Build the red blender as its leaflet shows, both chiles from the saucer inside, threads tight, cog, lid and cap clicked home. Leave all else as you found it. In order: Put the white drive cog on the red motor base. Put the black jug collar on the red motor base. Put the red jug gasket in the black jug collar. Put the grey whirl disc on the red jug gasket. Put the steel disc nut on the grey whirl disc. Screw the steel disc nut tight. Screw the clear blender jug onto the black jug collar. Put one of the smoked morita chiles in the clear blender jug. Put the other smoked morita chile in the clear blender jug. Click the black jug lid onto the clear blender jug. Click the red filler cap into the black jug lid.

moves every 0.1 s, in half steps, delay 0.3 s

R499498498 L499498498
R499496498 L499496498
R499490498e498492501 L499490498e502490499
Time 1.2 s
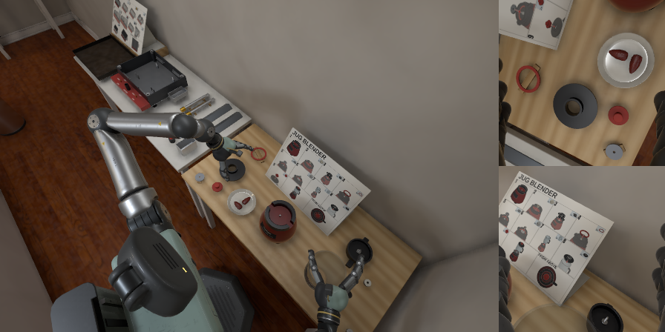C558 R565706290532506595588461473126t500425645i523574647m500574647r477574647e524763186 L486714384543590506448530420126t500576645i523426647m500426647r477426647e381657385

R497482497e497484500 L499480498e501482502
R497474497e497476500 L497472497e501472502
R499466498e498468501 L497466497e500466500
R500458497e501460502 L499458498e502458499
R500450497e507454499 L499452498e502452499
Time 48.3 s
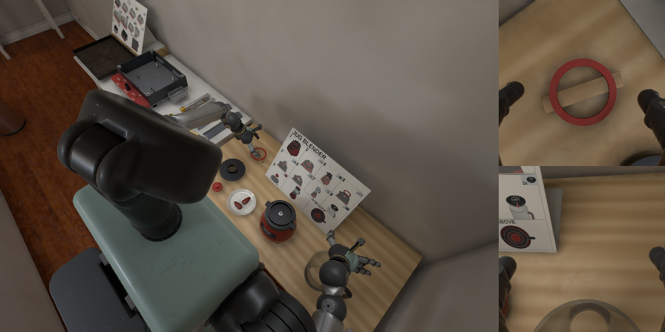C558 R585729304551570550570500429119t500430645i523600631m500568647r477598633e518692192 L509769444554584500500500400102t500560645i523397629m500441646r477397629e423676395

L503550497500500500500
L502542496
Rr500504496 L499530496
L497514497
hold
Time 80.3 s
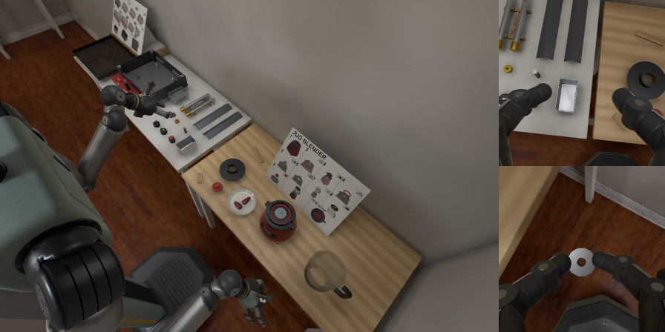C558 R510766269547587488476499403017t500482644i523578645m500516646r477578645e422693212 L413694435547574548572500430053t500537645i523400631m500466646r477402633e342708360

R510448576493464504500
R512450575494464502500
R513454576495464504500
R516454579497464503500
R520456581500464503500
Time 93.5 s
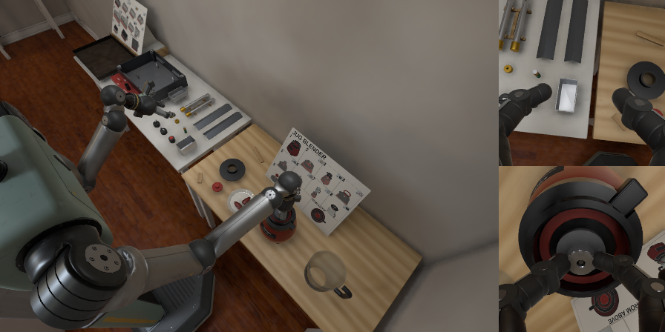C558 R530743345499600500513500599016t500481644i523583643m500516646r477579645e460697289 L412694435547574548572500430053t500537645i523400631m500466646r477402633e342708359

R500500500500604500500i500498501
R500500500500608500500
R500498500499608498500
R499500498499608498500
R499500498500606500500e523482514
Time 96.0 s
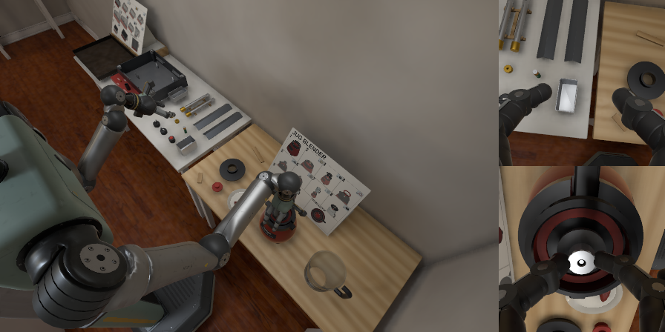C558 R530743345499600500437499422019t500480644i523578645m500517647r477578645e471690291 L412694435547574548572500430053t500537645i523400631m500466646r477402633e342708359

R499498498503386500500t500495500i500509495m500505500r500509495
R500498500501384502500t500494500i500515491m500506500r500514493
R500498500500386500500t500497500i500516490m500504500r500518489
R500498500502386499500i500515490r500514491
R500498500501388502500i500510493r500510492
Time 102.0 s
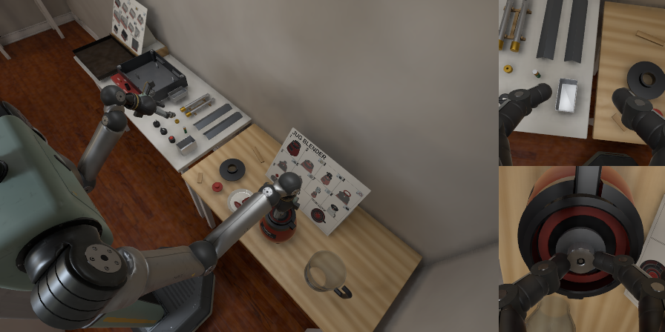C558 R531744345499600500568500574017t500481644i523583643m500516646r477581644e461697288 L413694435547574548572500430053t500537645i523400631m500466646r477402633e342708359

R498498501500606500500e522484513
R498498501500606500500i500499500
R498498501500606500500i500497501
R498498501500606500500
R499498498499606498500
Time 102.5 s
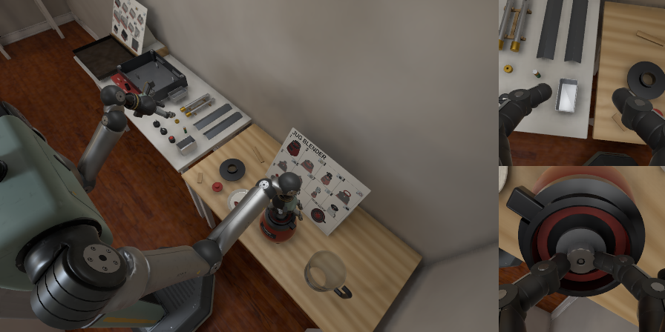C558 R530744345499600500598501482017t500481644i523581644m500516646r477578645e465694289 L412694435547574548572500430053t500537645i523400631m500466646r477402633e342708359

R499498498499606498500e512488514
R499498498500608500500e504494510
R499498498500606500500e501498507
R499498498500610500500e500498506
R499498498500608500500e500498506
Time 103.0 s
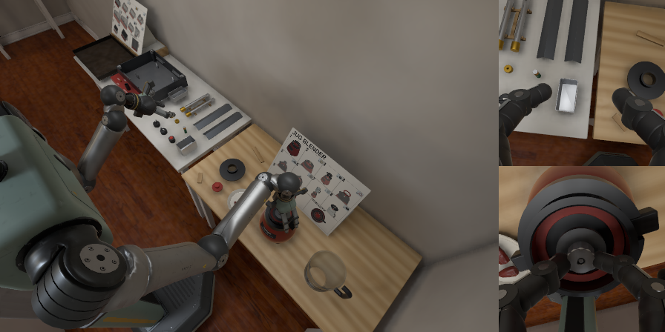C558 R530744345500600500537500407017t500481644i523578645m500516646r477578645e470691291 L412694436547574548572500430053t500537645i523400631m500466646r477402633e342708359

R499500498500600500500e498500504
R497498497500564500500
R497498497
hold
hold
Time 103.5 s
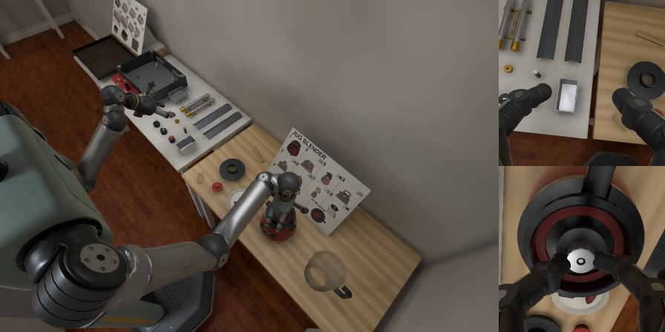C558 R530744345499600500443500418017t500481644i523578645m500516646r477578645e470691291 L412694436547574548572500430053t500537645i523400631m500466646r477402633e342708359

Rt500517493m500476489
R499496498500496500500t500506498m500491497
R499496498500492500500t500499500m500500501
R497496497500482500500m500501500
R497498497500444500500t500499500
R500498497500406500500m500500499
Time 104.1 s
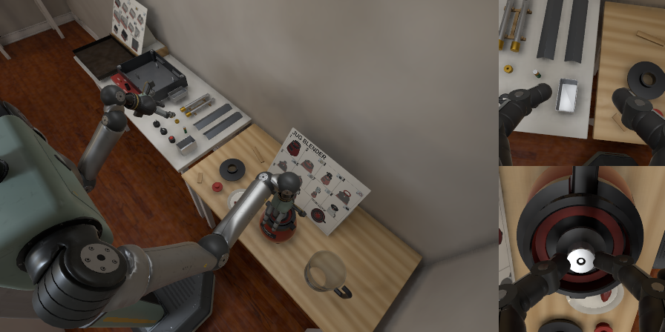C558 R530744345499600500436499423017t500481644i523578645m500516646r477578645e470691291 L412694436547574548572500430053t500537645i523400631m500466646r477402633e342708359

R499498498503388500500t500498499i500502499m500503499r500502499
R499498498503388500500t500494500i500509496m500506500r500509495
R499498498500386500500i500513493m500506500r500514492
R500498500500388500500t500497501i500514492m500504501r500514492
R500498500501386502500i500513491m500501500r500512492
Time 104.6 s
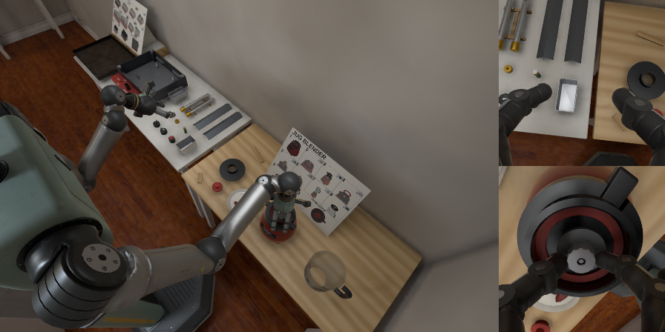C558 R530743345499600500492500400023t500479644i523578645m500519646r477578645e467693289 L412694435547574548572500430053t500537645i523400631m500466646r477402633e342708359

R499498498501384502500i500511492r500511492
R499498498502386499500i500508494r500508493
R500498500502386499500i500505496r500505496
R499498498501388502500
R497498500501388502500r500501499
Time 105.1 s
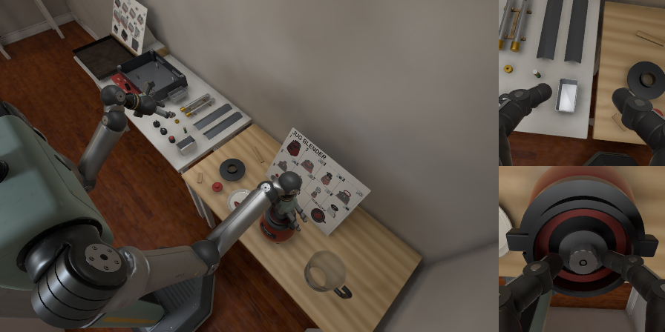C558 R530743345499600499584501446032t500474645i523597633m500524646r477597634e463696288 L413694435547574548572500430053t500537645i523400631m500466646r477402633e342708359

R498498501500386500500i500501499
R500498500500386500500i500502498
R499498498501388502500r500501499
R496498498501388502500
R497498500500386500500
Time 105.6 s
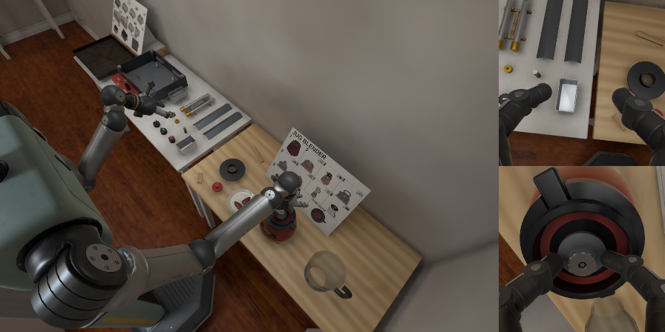C558 R530743345500600500587501549032t500474645i523601631m500524646r477602630e460697289 L412694435547574548572500430053t500537645i523400631m500466646r477402633e342708359

R499498498500386500500
R497500497501386502500
R497498497501386502500
R499498498500384500500
R497498497500386500500
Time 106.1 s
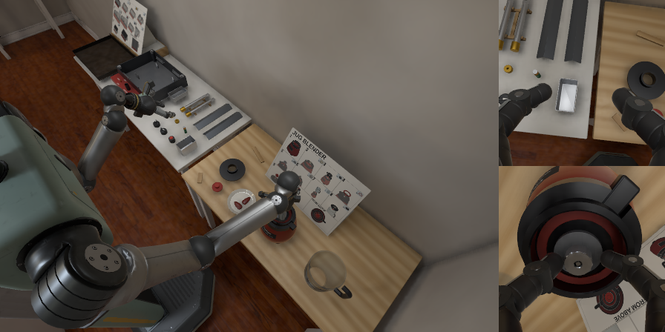C558 R530743345500600500499500600032t500474645i523601631m500524646r477602629e460696292 L412694435547574548572500430053t500537645i523400631m500466646r477402633e342708359

R497498497500386500500
R497498497500386500500
R499498498498388501500
R499498498498388501500e516484510
R500498497500386500500e510492502
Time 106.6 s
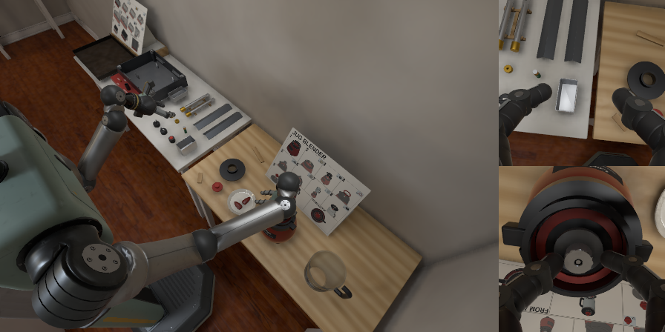C558 R530744345500600500411500546032t500474645i523601631m500524646r477602629e462693296 L412694435547574548572500430053t500537645i523400631m500466646r477402633e342708359

R499498496500386500500e504496499
R499496496501384502500e504496499
R497498497501386502500
R499498498500386500500e513492502
R502498499500394500500
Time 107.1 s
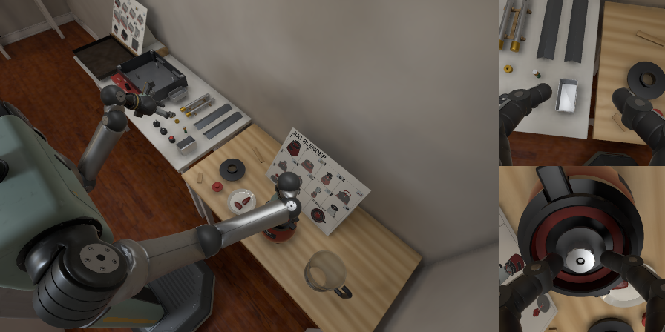C558 R530744345500600500417500445032t500474645i523601631m500524646r477602629e464691299 L413694435547574548572500430053t500537645i523400631m500466646r477402633e342708359

R500498497500434500500
R499496498500476500500
hold
hold
R497498497t500502500i500502498m500499501
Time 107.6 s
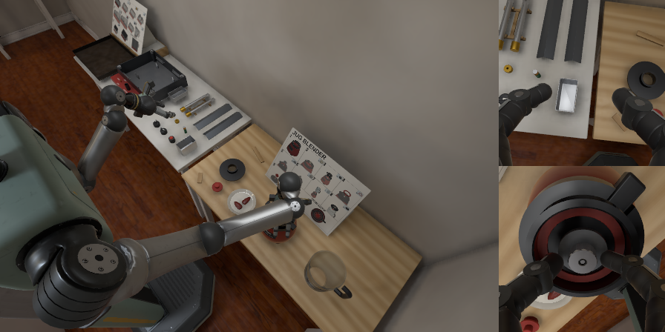C558 R530744345499600500494500400032t500474645i523601631m500524646r477602629e466688300 L413694435547574548572500430053t500537645i523400631m500466646r477402633e342708359

R499498496500504500500t500505500m500496501
R500498497500510500500t500505500m500495500
R500498497502520499500t500505500m500494500
R497498497502554499500t500505500m500494500
R496498498500588500500t500501500m500498500
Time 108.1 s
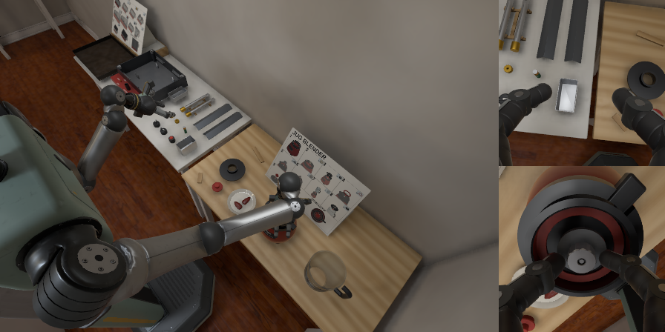C558 R530744345499600500494500400027t500477645i523600631m500522647r477602629e466688300 L412694435547574548572500430053t500537645i523400631m500466646r477402633e342708359

R496498498500604500500t500510496i500501499m500485494r500497502
R497498497499606498500t500519492i500498502m500472486r500494505
R499500498499608498500t500522490i500495504m500469484r500494505
R499500498500608500500t500521491i500493505m500472485r500494505
R499498498502606499500t500521491i500493505m500471486r500494505
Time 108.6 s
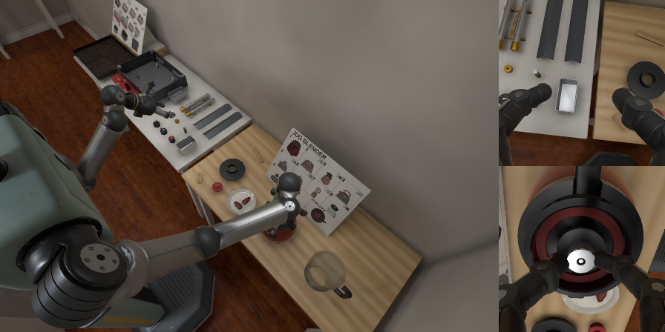C558 R530744345499600500432500427018t500480645i523600632m500516646r477601630e463692298 L412694435547574548572500430053t500537645i523400631m500466646r477402633e342708359

R497498500502606499500i500493505r500493505
R497498500500606500500i500493504m500472486r500493504
R499500498500608500500i500494504r500493504
R499500498499608498500i500496502r500493504
R497498500499606498500t500520491i500496502r500493504
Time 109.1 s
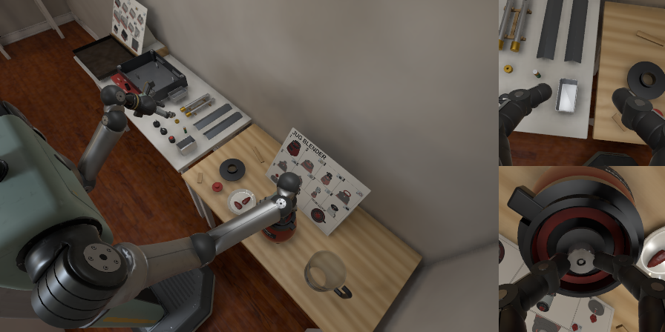C558 R530744345499600500402499519017t500481644i523590639m500516646r477591638e460695293 L412694435547574548572500430053t500537645i523400631m500466646r477402633e342708359

R497498500500606500500t500519492r500493504
R499500498500606500500i500497502r500494503
R499500498499608498500i500496502m500473487
R499498498499608498500
R499498498502606499500i500499500
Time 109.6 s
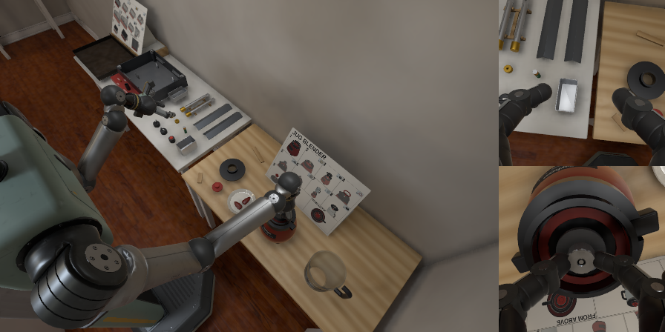C558 R530744345499600500464500593017t500481644i523583643m500516646r477581644e459697290 L413694435547574548572500430053t500537645i523400631m500466646r477402633e342708359

R500500500502608499500i500499500
R500498500500608500500
R499498498500608500500i500498501
R499500498499606498500
R499500498499606498500e524486506
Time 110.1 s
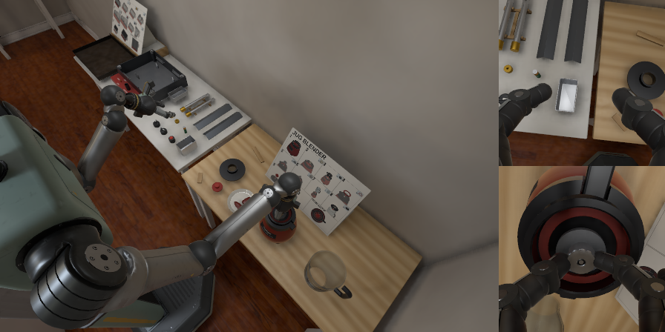C558 R530744345499600500560500580017t500481644i523579645m500516646r477578645e460697288 L412694435547574548572500430053t500537645i523400631m500466646r477402633e342708359

R499498498500608500500
R500500497500606500500
R500500497500606500500
R500498497500606500500
R500500497498608501500
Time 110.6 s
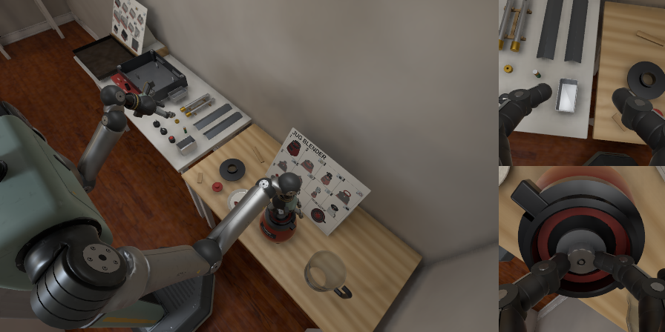C558 R530744345500600500600500502017t500481644i523578645m500516646r477578645e465695289 L412694435547574548572500430053t500537645i523400631m500466646r477402633e342708359

R500500497498606501500
R497500497499608498500e509490511
R497498497499608498500e500498503
R499500496500606500500e498500501
R499500496500608500500e500500506
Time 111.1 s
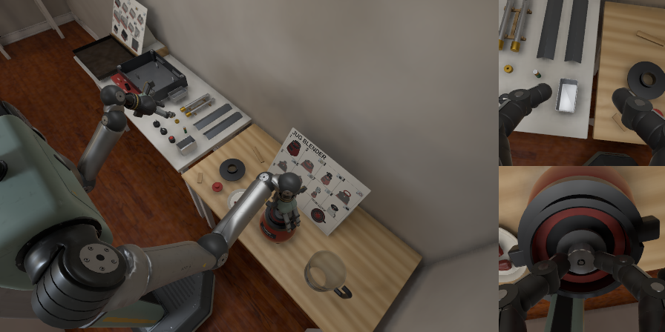C558 R530744345499600500546500411017t500481644i523578645m500516646r477578645e470691292 L412694436547574548572500430053t500537645i523400631m500466646r477402633e342708359

R497498497500608500500e498500504
R497500497500602500500e498498504
R497500497500562500500
R497498497500522500500
hold
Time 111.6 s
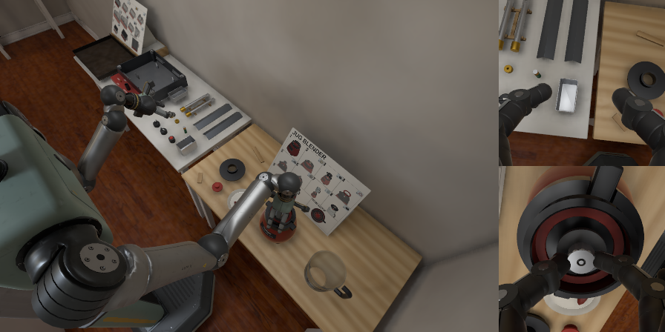C558 R530744345499600500458500409017t500481644i523578645m500516646r477578645e470691291 L412694436547574548572500430053t500537645i523400631m500466646r477402633e342708359

hold
R499498496500498500500t500515494m500479491
R499496496500496500500t500505499m500493498
R499496496500492500500t500499500m500500501
R500498497500480500500m500501500
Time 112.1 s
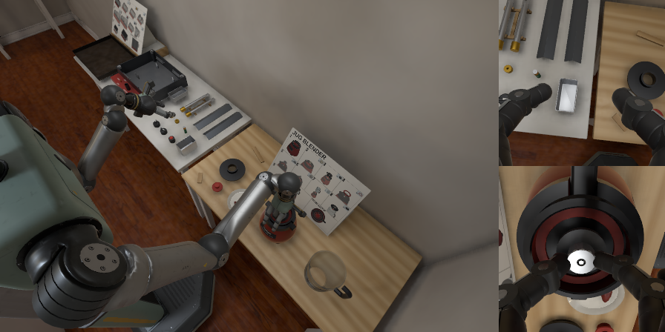C558 R530744345499600500435499424017t500481644i523578645m500516646r477578645e470690291 L412694436547574548572500430053t500537645i523400631m500466646r477402633e342708359

R500498497500444500500t500500499
R499498498502406499500t500500499m500501499
R499498498503388500500t500498499m500502499
R499498498501386502500t500495500i500508496m500506500r500508496
R499498498500388500500t500494500i500514492r500514492
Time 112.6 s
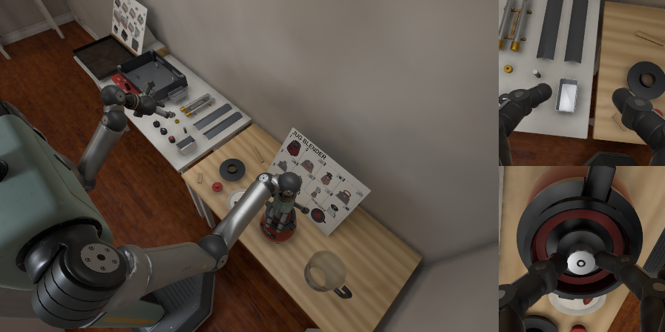C558 R530744345499600499461499408022t500479645i523578645m500519647r477578645e469691290 L412694435547574548572500430053t500537645i523400631m500466646r477402633e342708359

R500498500500386500500t500497500i500514492r500517490
R500498500500388500500i500513491r500513491
R499498498503388500500i500512491r500511492
R499498498503386500500i500509493r500507494
R500498500500386500500i500506495r500505496
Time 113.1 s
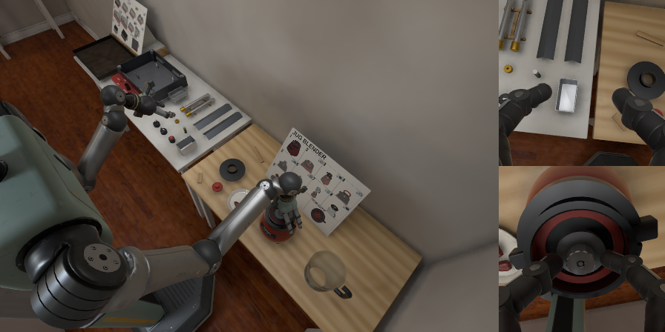C558 R531744345499600499562500422032t500474644i523591638m500524646r477593637e464695288 L412694435547574548572500430053t500537645i523400631m500466646r477402633e342708359

R497498500500386500500
R497498500501388502500r500503497
R497498500501386502500r500501499
R500498500500386500500r500501499
R499498498500384500500r500502498
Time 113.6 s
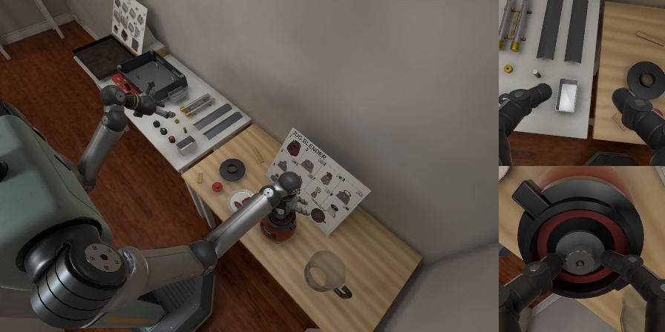C558 R530744345499600500598501518032t500474644i523602630m500524646r477602630e461697288 L412694435547574548572500430053t500537645i523400631m500466646r477402633e342708359

R497498500501386502500
R497498500501386502500
R499498498500388500500
R497498497500388500500
R497498497501386502500
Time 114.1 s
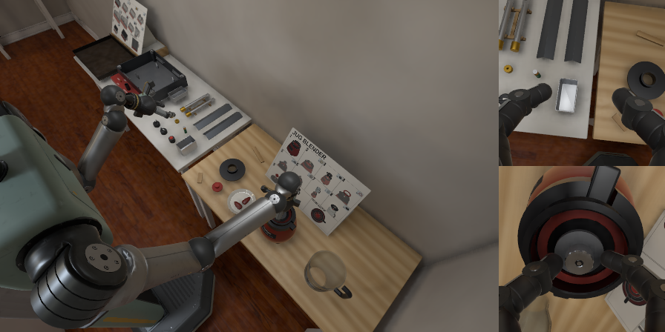C558 R530744345499600500531500595032t500474644i523602629m500524646r477601631e459696291 L412694435547574548572500430053t500537645i523400631m500466646r477402633e342708359

R499498498501386502500
R497498497500386500500
R497498497500386500500
R497498497498386501500
R499498498500388500500
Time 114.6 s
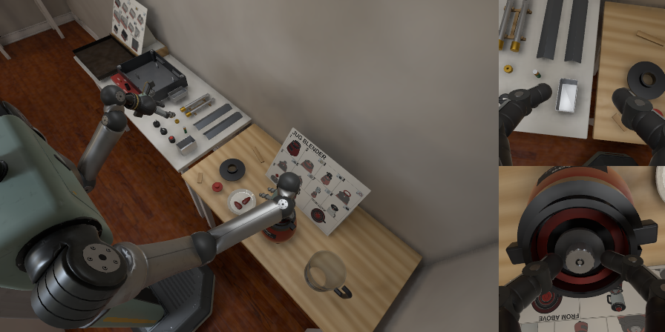C558 R530744345499600500431499572032t500474644i523602629m500524646r477601631e461694294 L412694435547574548572500430053t500537645i523400631m500466646r477402633e342708359

R499498498500386500500e516486510
R499498496500386500500e508494503
R499498496500386500500e504498499
R497498497500386500500e507496499
R499498498500386500500e510492502
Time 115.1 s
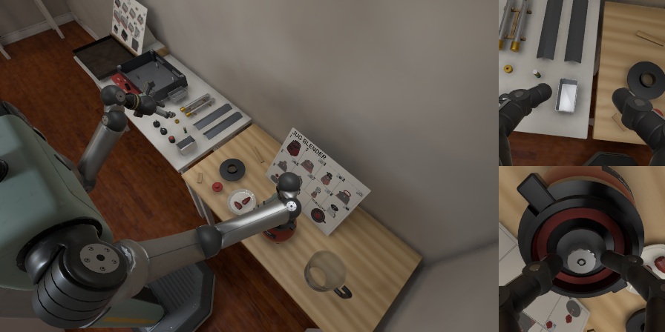C558 R530744345500600500403500474032t500474644i523602629m500524646r477601631e464691298 L413694435547574548572500430053t500537645i523400631m500466646r477402633e342708359

R500498497500384500500e513490502
R500498497500394500500
R499496498500434500500
hold
hold
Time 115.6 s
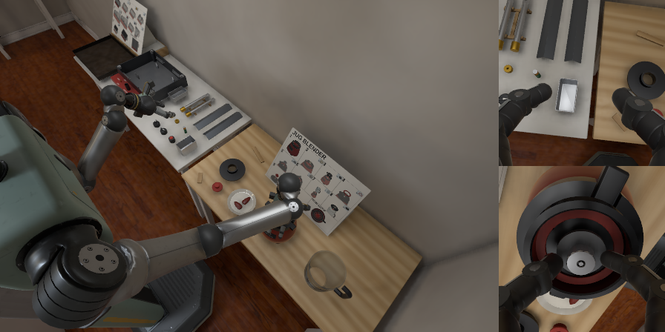C558 R530744345500600500477500403032t500474644i523602629m500524646r477601631e465690299 L412694435547574548572500430053t500537645i523400631m500466646r477402633e342708359

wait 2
Rm500499500r500502498
R499498498500504500500t500504500m500495500
R499498498500510500500t500508500
R497498497500520500500t500509500m500495500
R497498497500554500500t500504500m500495500
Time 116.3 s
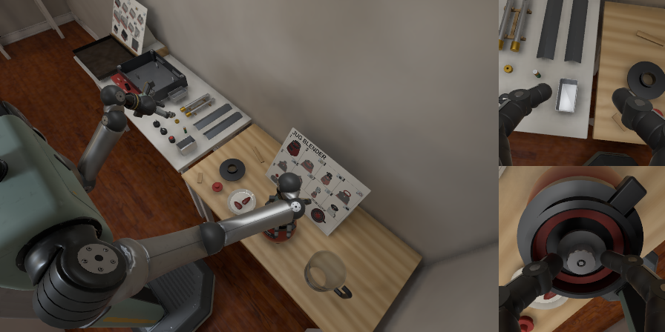C558 R530744345500600500495500400032t500474644i523602629m500524646r477601631e467688300 L412694435547574548572500430053t500537645i523400631m500466646r477402633e342708359

R496498498500588500500t500499500m500495500
R496498498500602500500t500504499m500492498r500502498
R497498500500606500500t500515494i500496504m500479490r500499500
R499500498499608498500t500525489i500494505m500468482r500496503
R499500498500606497500i500494505m500468482r500494504
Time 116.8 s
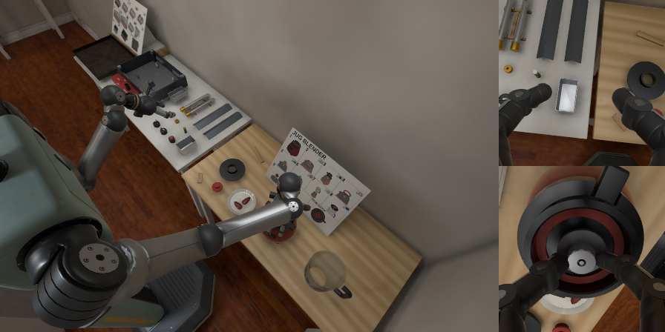C558 R530744345499600500457499410021t500479645i523602629m500518647r477600631e465690298 L412694436547574548572500430053t500537645i523400631m500466646r477402633e342708359

R497498500502608499500t500524489i500494505r500495503
R497498500500608500500i500494505m500469483r500498502
R499498498500606500500t500523490i500493505
R499498498499606498500t500522490m500469484r500501499
R499498498499606498500
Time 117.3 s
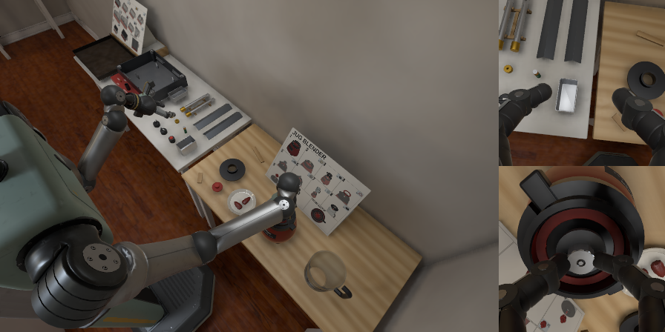C558 R530744345499600500401499490017t500481644i523596635m500516646r477590640e461694294 L413694435547574548572500430053t500537645i523400631m500466646r477402633e342708359

R499498498502606499500i500496502m500470484r500498501
R499498498502608499500i500495503r500496502
R499500498500606500500t500521491i500495503r500495503
R500498500499606498500i500495502m500470485r500495503
R500498500499606498500
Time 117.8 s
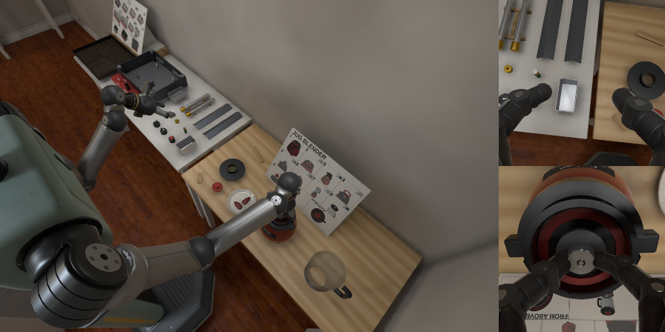C558 R530744345499600500438499578017t500481644i523588640m500516646r477589640e459697291 L413694435547574548572500430053t500537645i523400631m500466646r477402633e342708359

R499498498500606500500
R499498498500608500500i500496502m500471485
R499500498500606500500
R499500498499608498500
R499498498499606498500
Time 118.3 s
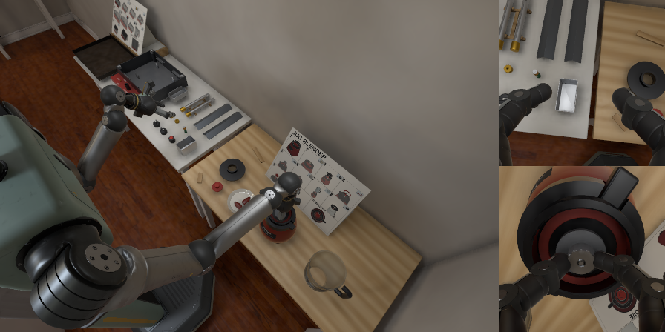C558 R530744345499600500534500594017t500481644i523581643m500516646r477583643e460697289 L412694435547574548572500430053t500537645i523400631m500466646r477402633e342708359

R500498497500606500500e521488506
R500500497500606500500
R500500497499606498500
R497498497499608498500
R497500497500602500500
